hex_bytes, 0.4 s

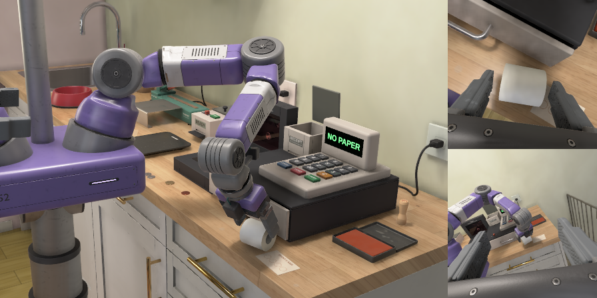R -299 227 812, 89 7 46, 44 18 -88, 94. L 78 551 1113, 34 84 43, 78 0 -63, 78. Camera 606, 1 33 95, 100 -2 0

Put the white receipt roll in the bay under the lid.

8008008008008008000007B08018748008008002CD
